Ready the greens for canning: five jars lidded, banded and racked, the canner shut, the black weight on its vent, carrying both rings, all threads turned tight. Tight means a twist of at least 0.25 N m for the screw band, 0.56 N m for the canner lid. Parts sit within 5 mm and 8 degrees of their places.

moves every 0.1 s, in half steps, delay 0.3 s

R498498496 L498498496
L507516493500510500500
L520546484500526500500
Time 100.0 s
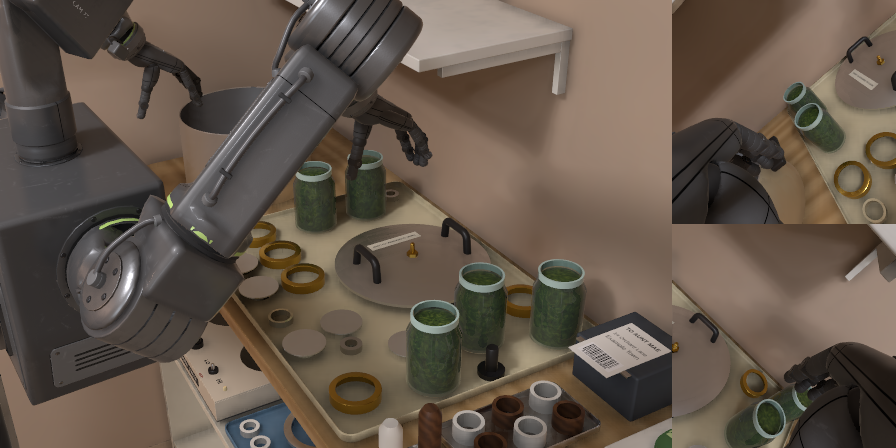C529 R511633529500600500586500552081t513490603i518589604m503590605r489590602l476588586e501562445 L426638598500600500414500449081t513510603i518411604m503411605r489410602l476412586e338595556

L535580476500548500500
R500500498 L546604471500564500500
L552618468500574500500
L554624466500578500500
L557628462500578498500
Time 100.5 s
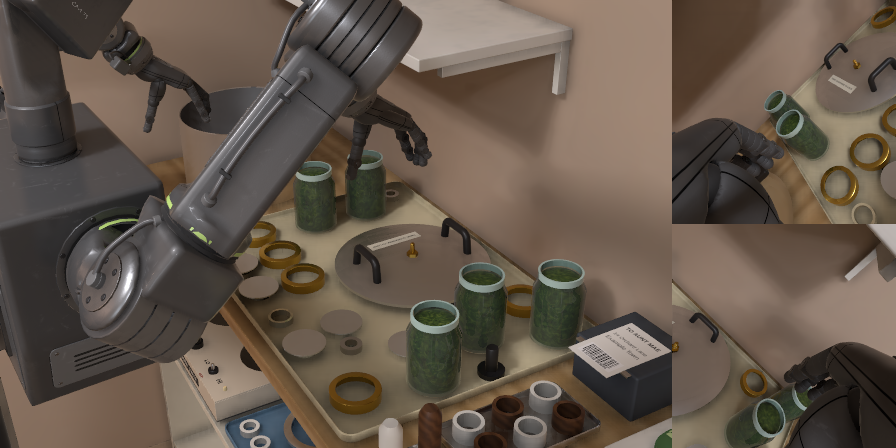C529 R511633528500600500586500552081t513490603i518589604m503590605r489590602l476588586e501562445 L431648596500600500405500468081t513510603i518411604m503411605r489410602l476412586e340599560

L557628462502580498500
L557628462502580498500
L555626464502580500500
L550618466502572500500
L546604469500564498500
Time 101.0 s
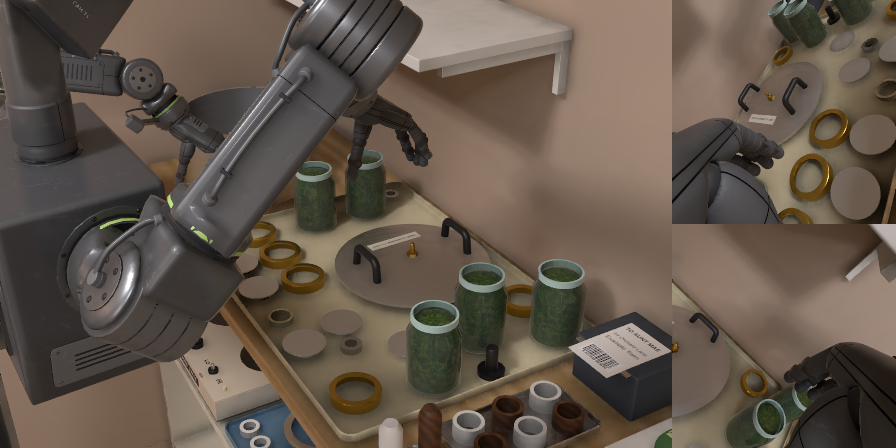C529 R511633528500600500586500552081t513490603i518589604m503590605r489590602l476588586e501562445 L442674589500600500402500522081t513510603i518411604m503410605r489410602l476412586e352610574

L533576476500546498500
L518542484
L507516491502512500500
hold
hold
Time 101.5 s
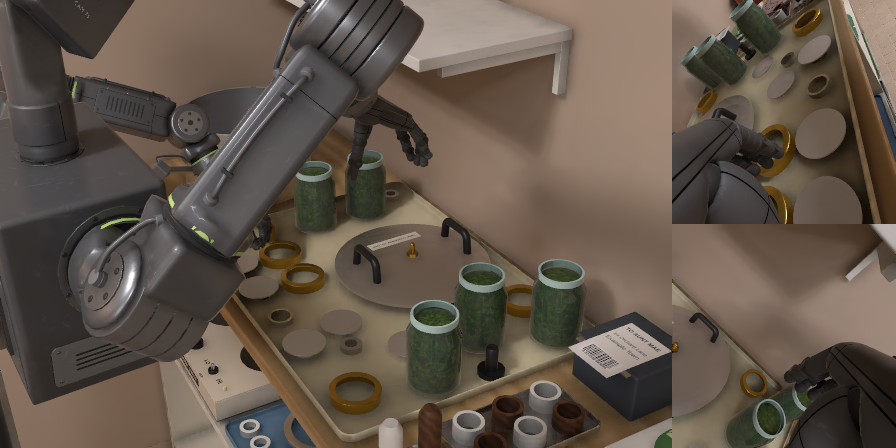C529 R511633529500600500586500552081t513490603i518589604m503590605r489590602l476588586e501562445 L451694584500600499419501559081t513510603i518411604m503411605r489410602l476412586e367621583

hold
hold
hold
hold
L498496496
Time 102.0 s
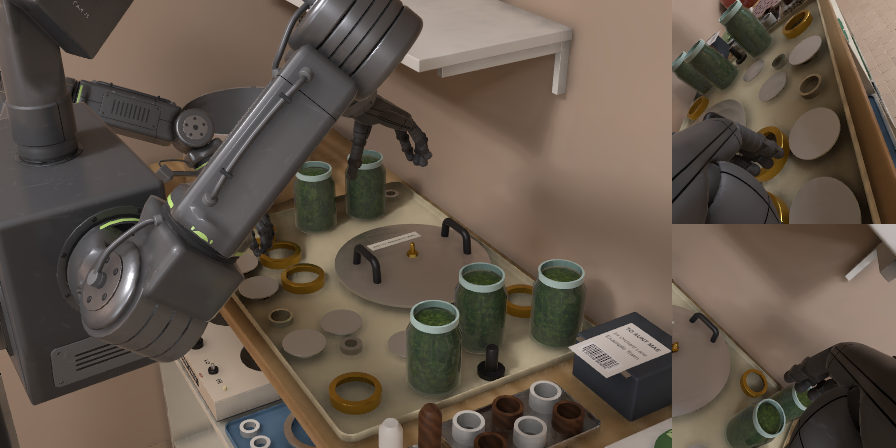C529 R511633528500600500586500551081t513490603i518589604m503590605r489590602l476588586e501562445 L451694584500600500420500561081t513510603i518411604m503411605r489410602l476412586e368622583

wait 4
Li499500500m500507500r500502500
Li497500500m500525495r500521501l501508504
Li496500500m501545478r501546487l503534504
Li496500500m502544461r502551465l506553486
Lm501527463r502534454l505545465
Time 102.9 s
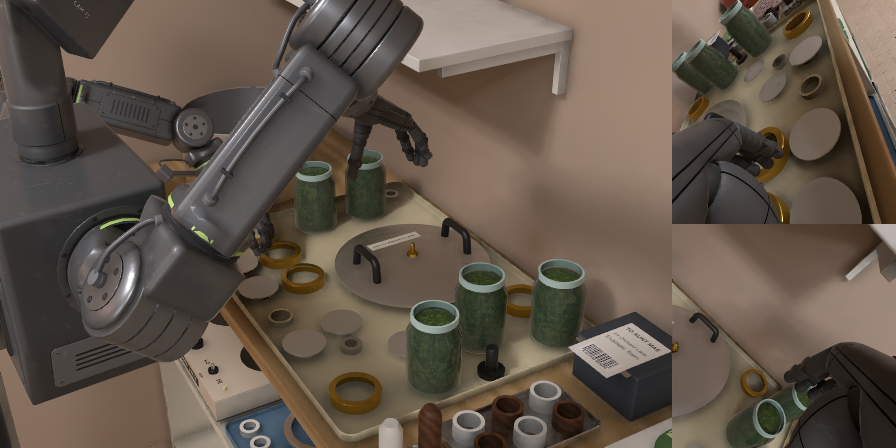C529 R511633529500600500586500552081t513490603i518589604m503590605r489590602l476588586e501562445 L451694584500600500420500561081t513510603i517411604m503414605r489411602l476412586e368622583

Lm500509481l503523463
Lm501502494r501502488l500503478
Lm500500497r500500498l500500493
L498502498t500497501i500503501r500500498l500499496
L498514498t500495501i500505501
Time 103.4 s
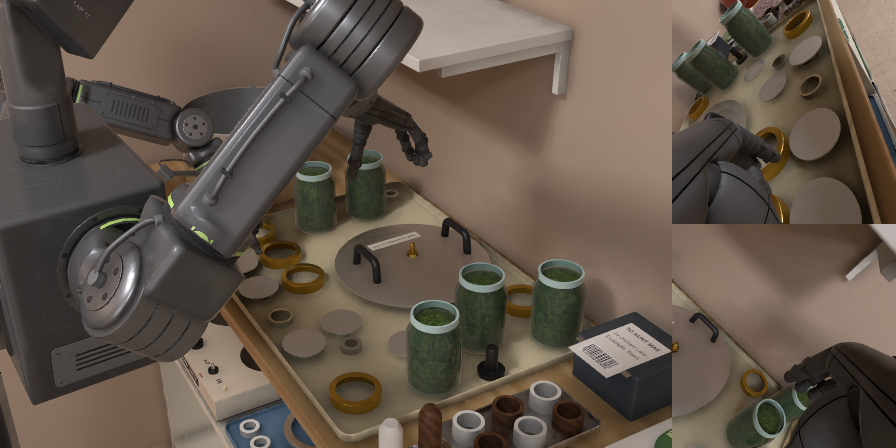C529 R511633529500600500586500552081t513490603i518589604m503590605r489590602l476588586e501562445 L451694584500600500420500560060t513511603i513412604m505463565r492466558l482468556e368622583

L498528498500498500500t500482504i500518504m500500497r500500497l501499497
L498540498t500498501i499500500m500501500r500500499
L500542496i500495499
L500540498i500490498m500500501
L498532496
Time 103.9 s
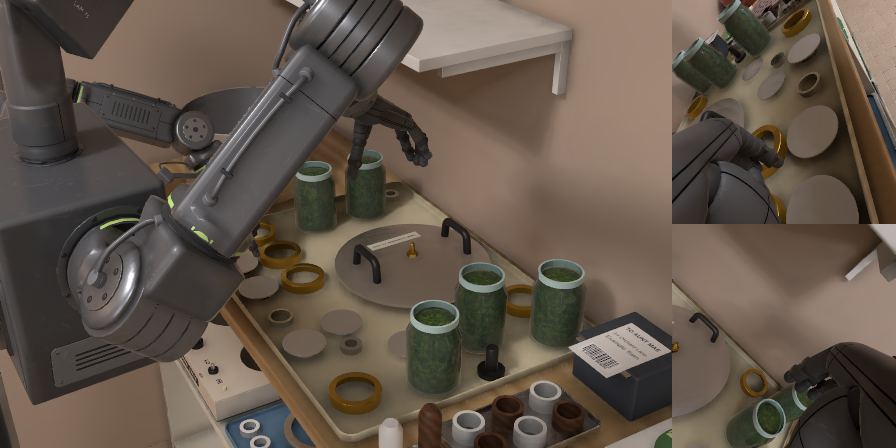C529 R511633528500600500586500552081t513490603i518589604m503590605r489590602l476588586e501562445 L451697584500600500420500560045t513501606i513425607m505463561r492466555l482467550e369623583

L498520496
hold
hold
hold
hold
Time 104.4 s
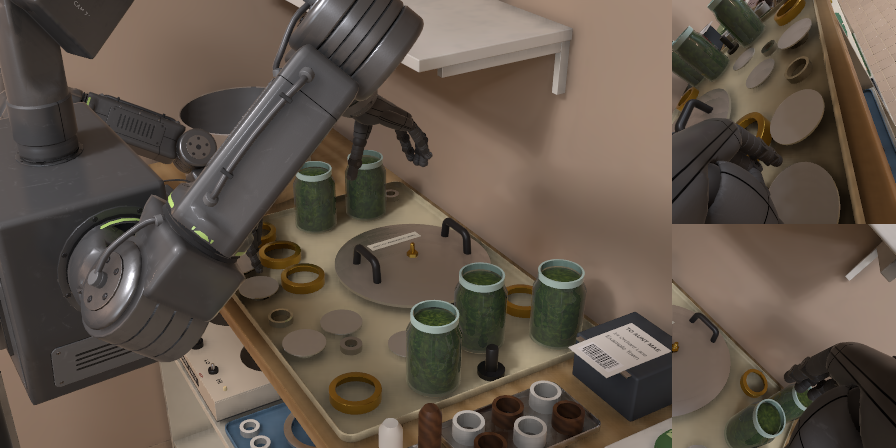C529 R511633529500600500586500552081t513490603i518589604m503590605r489590602l476588586e501562445 L451704584500600500420500560054t513506605i513416605m505463562r492466555l483467550e370625584

Lt500495500i500504500
L500498498
hold
Lt500497500i500504500
Lt500496500i500504500
hold
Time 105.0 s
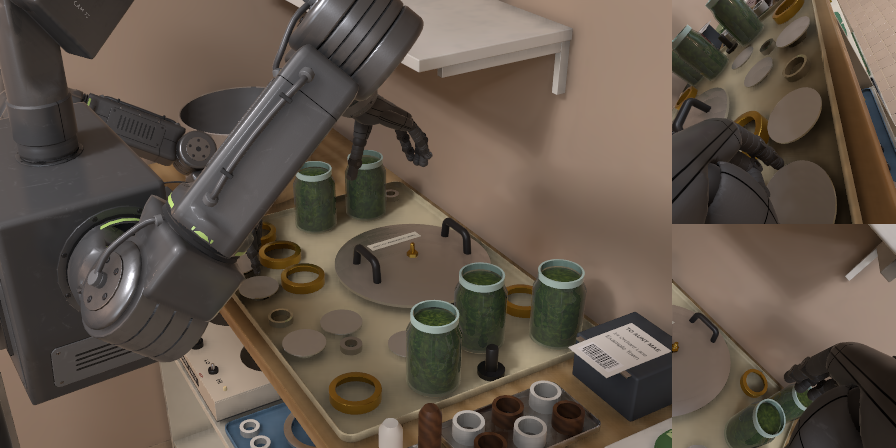C529 R511633528500600500586500552081t513490603i518589604m503590605r489590602l476588586e501562445 L451704584500600500420500560046t513501605i513420605m505463562r492466555l483467550e371625584

Lt500494500i500505500m500500497r500500498l500500498
Lt500494500i500506500
Lt500494500r500500497l500500498
Lt500494500i500507500m500500497l500500498
Lr500500498
Lm500500497r500499498l500500498
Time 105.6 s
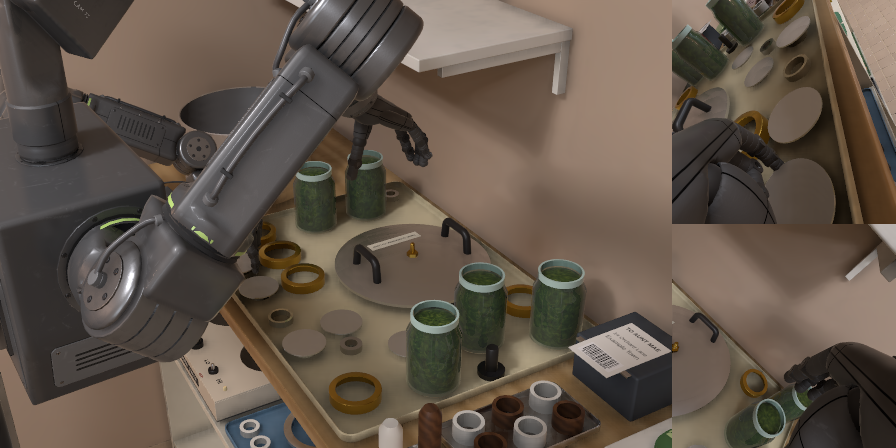C529 R511633528500600500586500552081t513490603i518589604m503590605r489590602l476588586e501562445 L451704584500600500420500560042t513498604i513424605m505463559r492466553l482467548e371625584

Li500505501l500499498
Lt500495501i500503501l500499499
L500494498t500496500i500502500m500500501
L502480500t500495500i501505500r500500501l500500501
L505460507500498500500t500494500i501506500
L516438520500492500500t500493501i501507501r500499500
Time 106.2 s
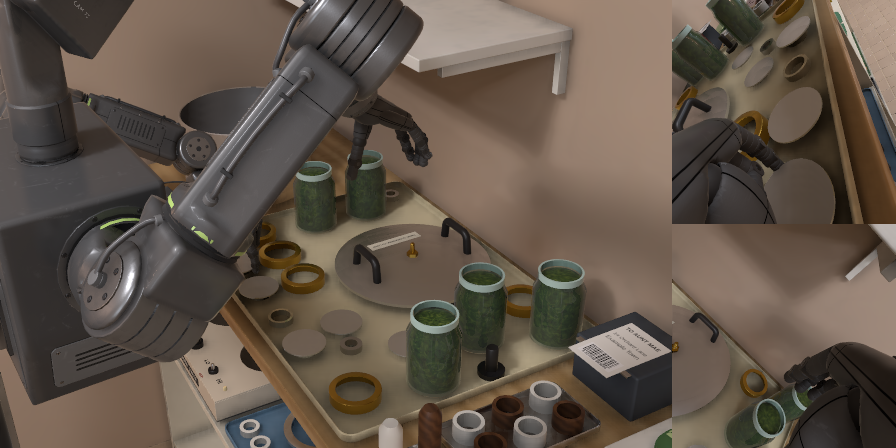C529 R511633528500600500586500552081t513490603i518589604m503590605r489590602l476588586e501562445 L451704584500600500420500560042t513498605i512423605m505463556r492465550l482466545e371625584

L530422534500486500500m500500499l500500499
L546412552500480500500t500495500i500505500r500500499
L557408565500476500500t500493500i500507500
L563408576500472500500
L569412581500470500500
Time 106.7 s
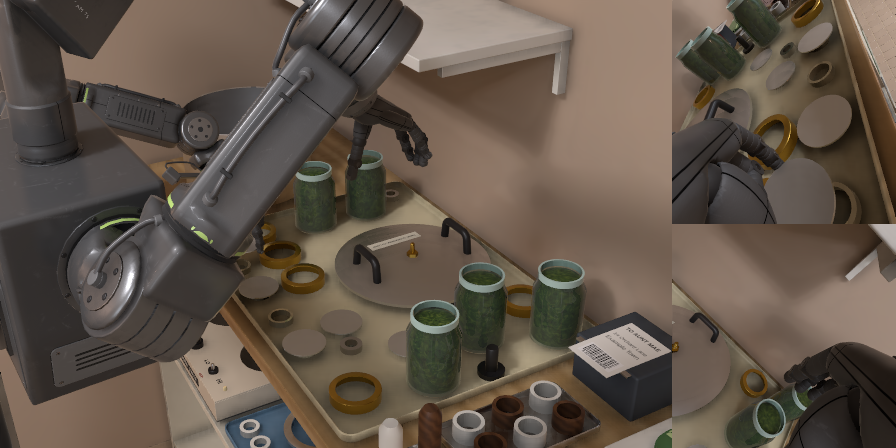C529 R511633528500600500586500552081t513490603i518589604m503590605r489590602l476588586e501562445 L455692589500600500416500555042t513498605i513424606m505463556r492465550l482466545e370623584

L572416585502468498500e560502517
L574422587502466498500i500506500e572498519
L576432590502464498500t501494500i500505500
L576442590502464500500m500500501l501500501
L571456583502468500500t501496500i500504500r500500501
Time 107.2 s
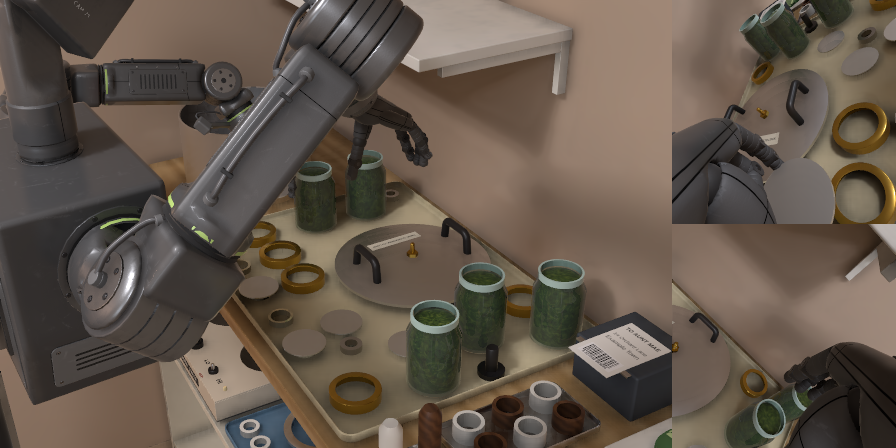C529 R511633529500600500586500552081t513490603i518589604m503590605r489590602l476588586e501562445 L469675606500600500407500536042t513498604i513424605m505463556r492465550l482466545e381624587

L560466570502474500500i500503501m500500502
L539478545t500497501r500500502l500500502
Lm500500502
Lt499496500i500505500
L500498498t499493500i500507500
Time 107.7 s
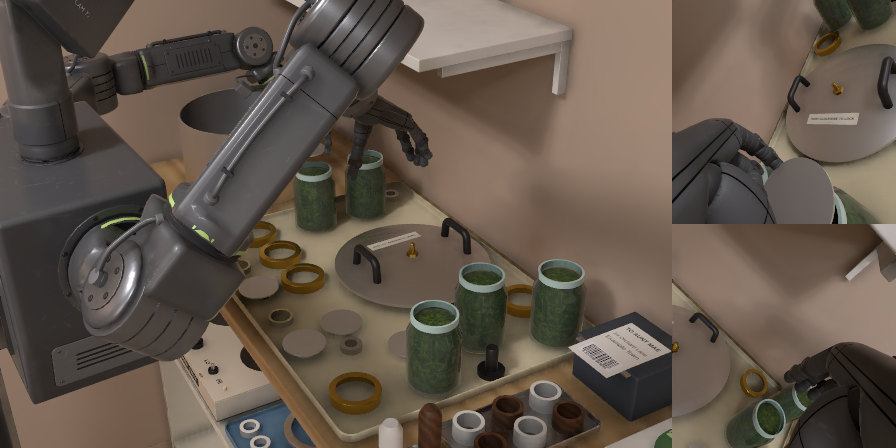C529 R511633529500600500586500552081t513490603i518589604m503590605r489590602l476588586e501562445 L482667622500600499401500517042t513498604i513423605m505463558r492465551l482466546e397624589

Lt500492500m500500499r500500499l500500499
Lm500500498r500500498l500500498
L502510498502500500500
L502526498504500504500m500500498
L502540496505500505500
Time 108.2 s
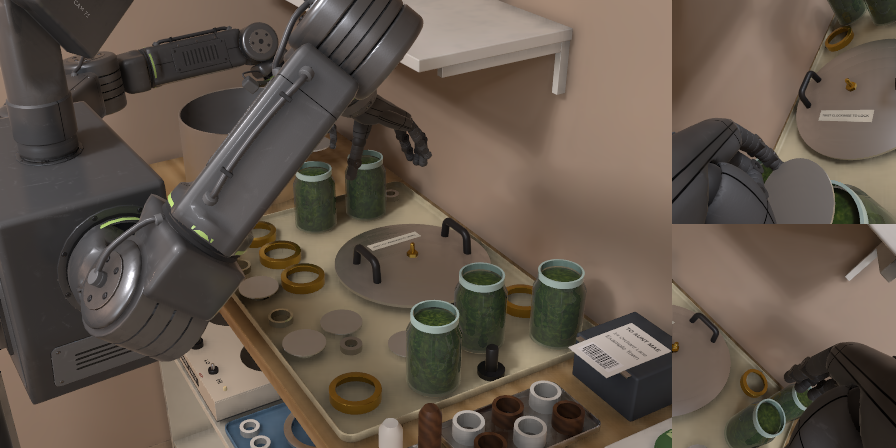C529 R511633528500600500586500552081t513490603i518589604m503590605r489590602l476588586e501562445 L483666623500600500401500516042t513498604i513424605m505463558r492465551l482466547e398624589

L500550496
L500550496t500494500
L498544496
L498530498i500505500
Lm500500501
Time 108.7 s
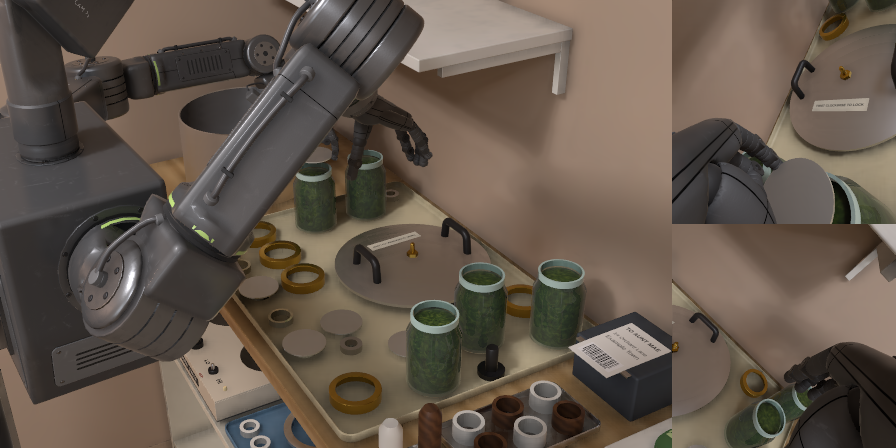C529 R511633528500600500586500552081t513490603i518589604m503590605r489590602l476588586e501562445 L484674623498600502401497516042t513498604i513424605m505463556r492465550l482466546e399626589

Lt500495501i500504501r500500501l500500501
Lt500498500i500501500m500500502
L500500496m500500503r500500502l501501502
Lt500495500i500504500r500500502
Lt501492501i501506501m500500501r500500501
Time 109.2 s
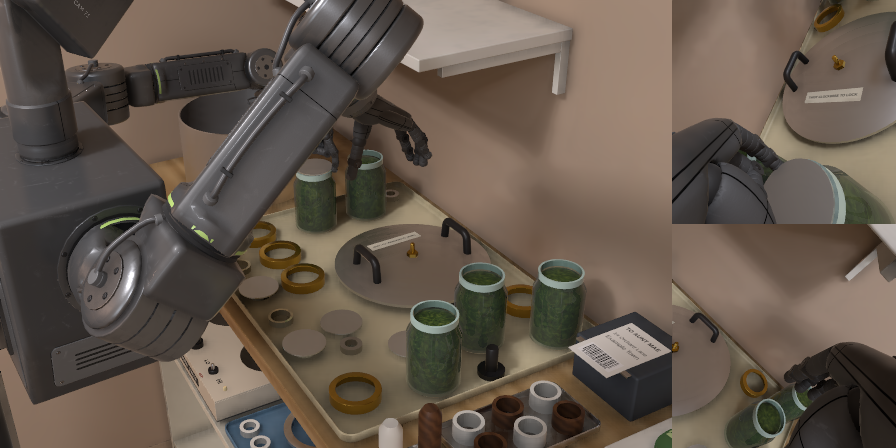C529 R511633528500600500586500552081t513490603i518589604m503590605r489590602l476588586e501562445 L484678623498600502401497516042t513499604i512424605m505463557r492465551l482466546e399628588

Lt500493501i500504501m500500499r499500499l500500499
L498498496t500495501i500503501
L499498494t500493500i500504500
Lt501492500i501506500m500500499l500499499
Lt501491500m500500498r500500499
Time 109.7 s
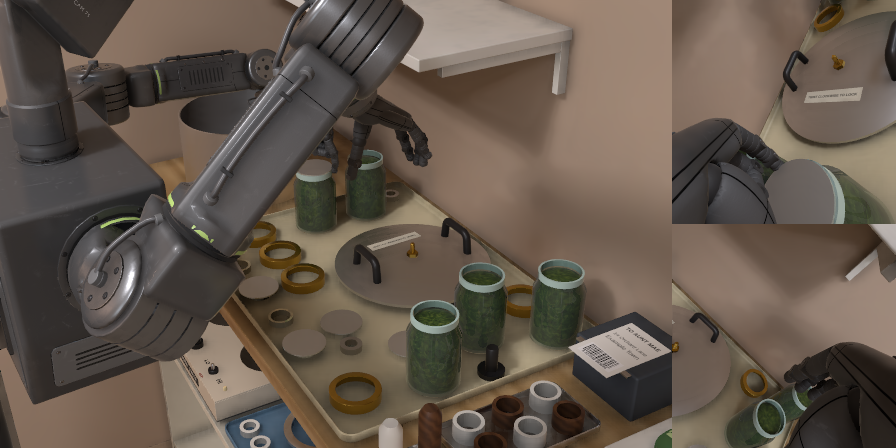C529 R511633529500600500586500552081t513490603i518589604m503590605r489590602l476588586e501562445 L484678623498600502401497516042t512499604i512424606m505463559r491466552l482467547e399628588

hold
Lt501492500i500505500r500499499l500500499
Lt502494500i500503500
Lt501496500i500502500
L500498496500504500500t500499500i500501500r500501500l500500501
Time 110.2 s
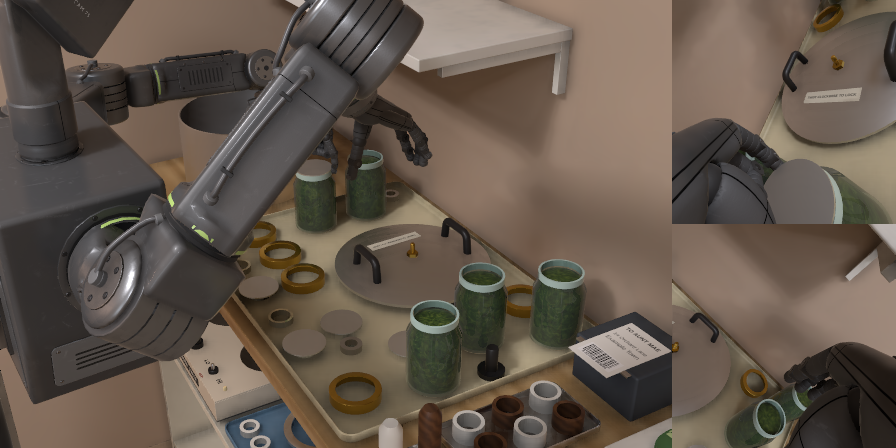C529 R511633529500600500586500552081t513490603i518589604m503590605r489590602l476588586e501562445 L483678623498600502401497516042t512499604i513425605m505463557r491465550l482466546e399628588

L500498496500506500500t500500501i500499500
L500498496500506500500t500501500
L498494496t500501500i500498500
L495480487500500500500t500502500i500497500
L489470473t500505500i500493500m500500501r500500501
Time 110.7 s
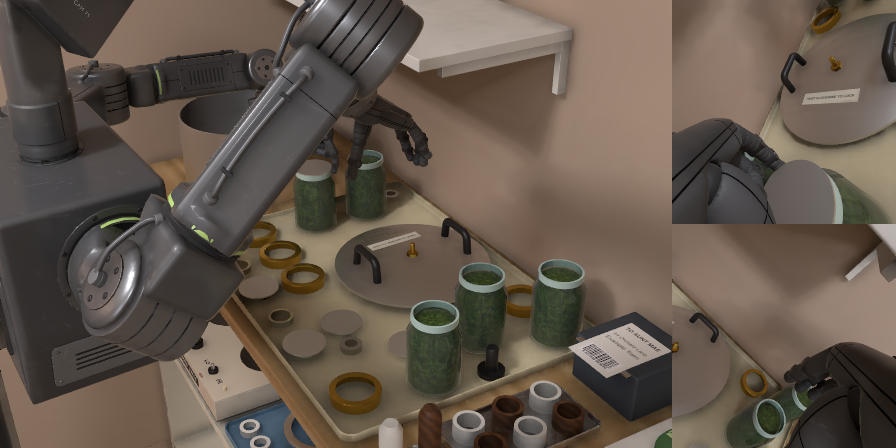C529 R511633528500600500586500551081t513490603i518589604m503590605r489590602l476588586e501562445 L484678622498600502402497518045t512501604i513424605m505463557r491466550l481466546e400628588

L479482443500506500500i500493500m500500503r500500503l500500501e456484501
L468506414498514500500m500500504e440490497
L459532390498522500500m500500504r500499503l500500501e432496494
L454546380498528500500t501500501m500500503r500500502l501500501e436500492
L453550374496530498500l501500501
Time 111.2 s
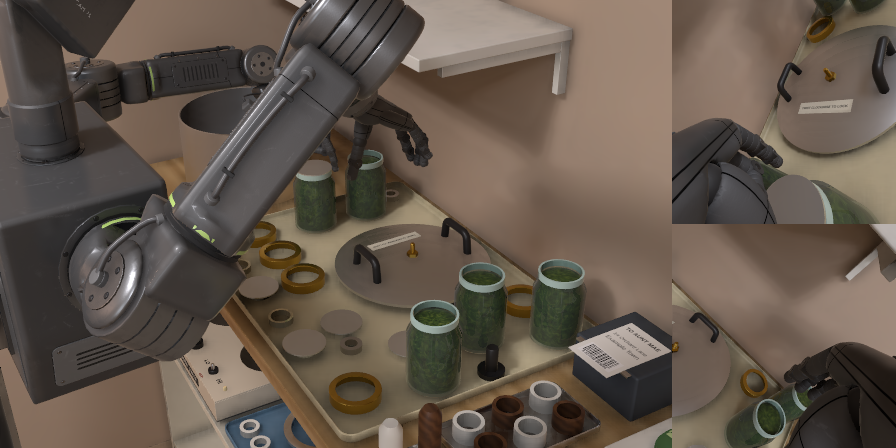C529 R511633528500600500586500552081t513490603i518589604m503590605r489590602l476588586e501562445 L481676616498600503402497521054t512506604i513416605m505464559r491466553l481466547e393626589

L453548372496532498500l500500501
L451546369496534500500t500499500r500500501l500500501
L451544369496534500500
L451542369496532500500
L453540374498530500500
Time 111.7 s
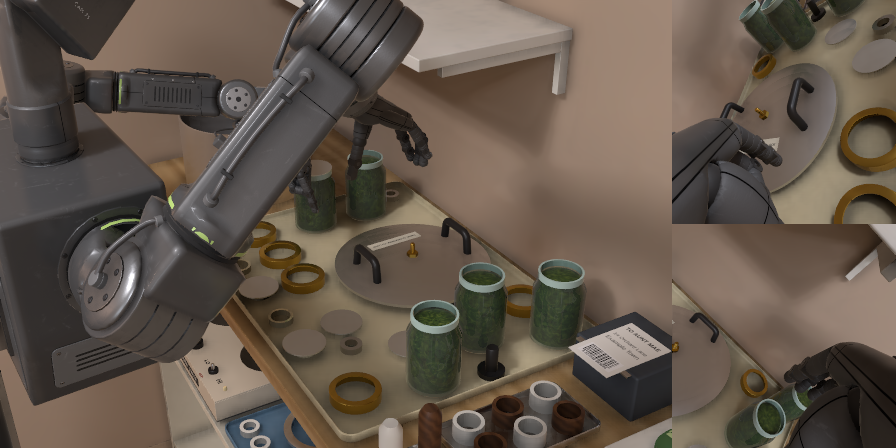C529 R511633529500600500586500551081t513490603i518589604m503590605r489590602l476588586e501562445 L472685592499600502408499540054t513506605i513416605m505464562r491466555l481466548e381626587

L457536386498526500500l500500501
L465530405498522500500
L477518437
L488510466498508500500l501501500
hold
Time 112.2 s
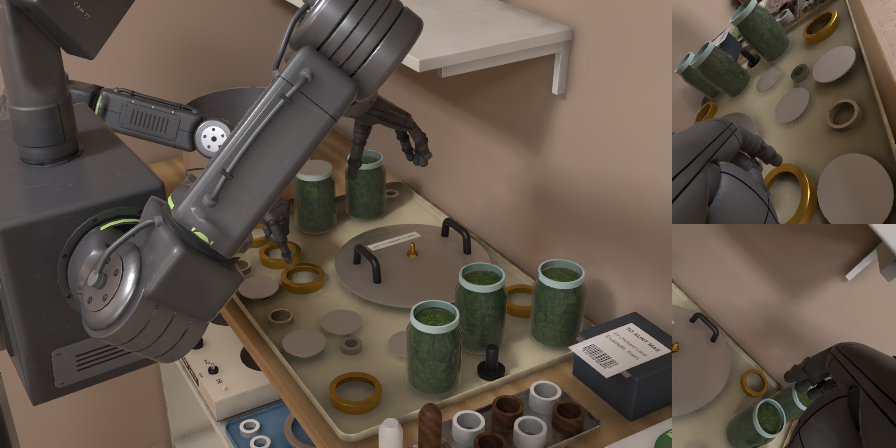C529 R511633528500600500586500551081t513490603i518589604m503590605r489590602l476588586e501562445 L463693568500600501418499557054t513506604i513416605m505464562r491466555l482466549e375626585

L499500494l501501500
hold
hold
L498506498
L496520498
L496534498
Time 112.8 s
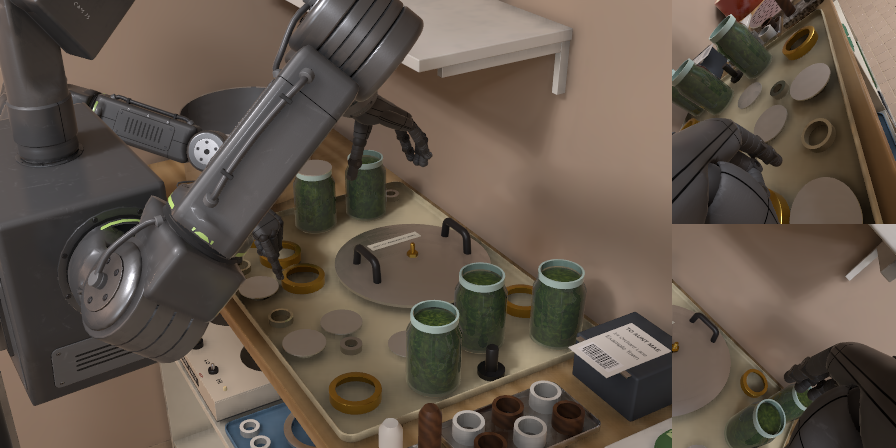C529 R511633529500600500586500552081t513490603i518589604m503590605r489590602l476588586e501562445 L461694564500600500420500560054t513506604i513416605m505464562r492466555l482467550e375626585

L496542498
L498540498
L498536496
L498524498
L498514496
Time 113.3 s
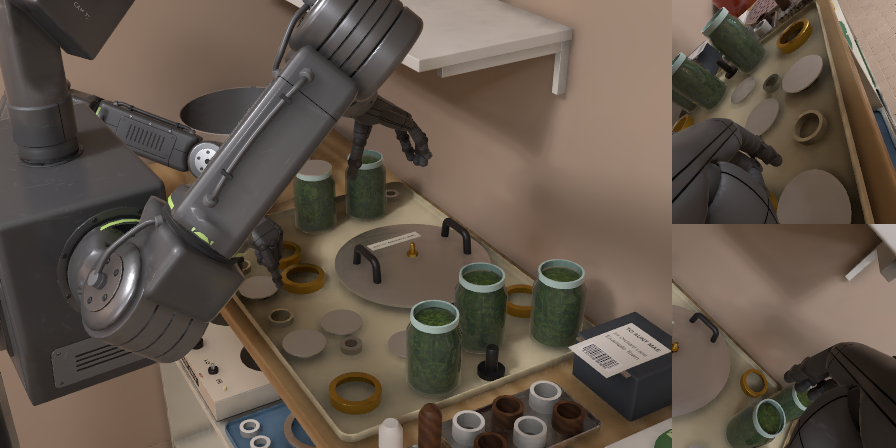C529 R511633529500600500586500552081t513490603i518589604m503590605r489590602l476588586e501562445 L461701564500600500420500560054t513506604i513416605m505464562r492466555l482467550e376628585

hold
hold
hold
Lt500496500i500504500
Lt500495500i500505500
